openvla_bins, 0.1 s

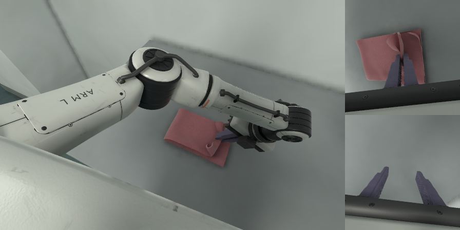R 505 151 358, 15 45 88, -16 -87 47, 69. L 169 78 590, -31 23 92, 81 57 13, 7. Base. Head 20 54. Camera 722, 0 -58 -81

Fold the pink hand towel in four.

128 128 128 128 128 128 138 128 129 129 128 128 128 12 128 128 128 128 128
